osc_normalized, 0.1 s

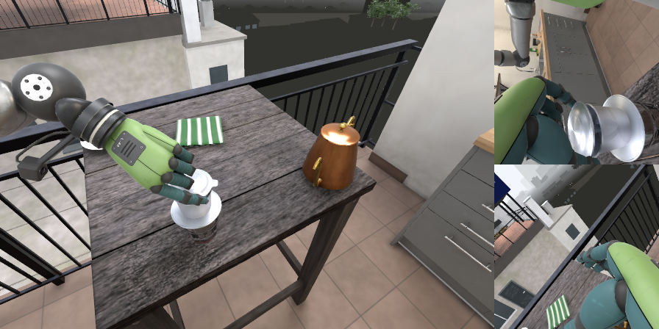R 438 -116 458, 19 94 -30, 98 -21 -5, 96, tips 15 -12 123, 21 106 124, 4 106 125, -13 107 122, -28 104 102. L 348 209 157, 50 -32 -81, 50 86 -4, 51, tips 15 -2 125, 16 -90 126, 6 -45 63, -10 -43 56, -22 -42 51. Camera 128 26 457, 69 23 -69, 32 -95 0

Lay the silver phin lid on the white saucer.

[0.000, 0.000, 0.000, 0.000, 0.000, 0.000, -1.00, 0.000, 0.000, 0.000, 0.000, 0.000, 0.000, 0.000, 0.000, 0.000, 0.000, 0.000, 0.000, 0.000, 0.000, 0.000, 0.000, 0.000, 0.000, 0.000, 0.000, 0.000, 0.26, 0.000, 0.000, 0.000, 0.000, 0.000, 0.000, 0.000, 0.000, 0.000, 0.000, 0.000, 0.000, 0.000, 0.000, 0.000]
